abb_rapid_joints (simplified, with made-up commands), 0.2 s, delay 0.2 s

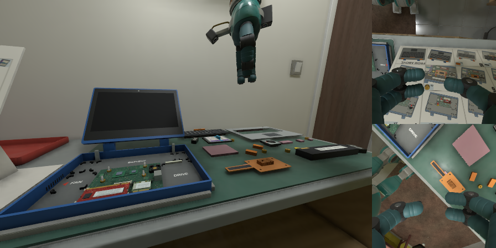R joints 120 78 -70 109 119 -103 102, 418 -216 207, -17 1 -98, 76 -63 -14, 28, tips 0 -23 130, 12 22 131, -12 22 131. L joints 108 104 -52 119 118 -107 -42, 371 342 248, 0 1 -100, 1 100 1, 24, tips 0 22 129, 12 -20 131, -12 -20 130. Torso joints 401. Base. Camera 188 -24 164, 95 -25 -18, -25 -97 0
T_ROB_R: MoveAbsJ [119.6,77.9,-70.3,109.5,119.4,-103.1,102.2], v10, fine, tool0;
T_ROB_R: g_MoveTo 27.8;
T_ROB_R: Set_thumb [0.0,-22.6,129.9];
T_ROB_R: Set_index [11.5,22.2,131.0];
T_ROB_R: Set_middle [-11.5,22.3,130.6];
T_ROB_L: MoveAbsJ [108.2,103.6,-52.1,118.9,118.4,-107.4,-42.2], v10, fine, tool0;
T_ROB_L: g_MoveTo 24.5;
T_ROB_L: Set_thumb [0.0,21.5,129.3];
T_ROB_L: Set_index [11.5,-19.7,130.7];
T_ROB_L: Set_middle [-11.5,-20.4,130.5];
Set_torso [400.9];
Set_base [0.0,0.0,0.0];

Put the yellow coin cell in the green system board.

T_ROB_R: MoveAbsJ [114.9,89.2,-71.0,108.0,113.8,-102.4,102.9], v300, fine, tool0;
T_ROB_R: g_MoveTo 27.5;
T_ROB_R: Set_thumb [0.0,-22.7,129.9];
T_ROB_R: Set_index [11.5,22.8,131.3];
T_ROB_R: Set_middle [-11.5,22.4,130.6];
T_ROB_L: MoveAbsJ [108.2,103.6,-52.1,118.9,118.4,-107.4,-42.1], v10, fine, tool0;
T_ROB_L: g_MoveTo 24.3;
T_ROB_L: Set_thumb [0.0,22.1,129.3];
T_ROB_L: Set_index [11.5,-19.6,130.8];
T_ROB_L: Set_middle [-11.5,-20.3,130.5];
